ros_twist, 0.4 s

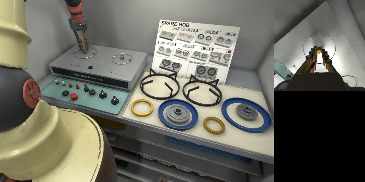R 731 239 920, -1 0 -100, 77 -63 -1, 16. Base. Camera -120 -295 1381, 73 17 -66, 22 -98 -1

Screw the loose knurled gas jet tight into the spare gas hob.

twist: {linear: {x: 0.001, y: -0.001, z: 0.000}, angular: {x: -0.01, y: 0.01, z: -2.03}}
gripper: {position: 0.007}
cmd_vel: {linear: {x: 0.000, y: 0.000}, angular: {z: 0.000}}
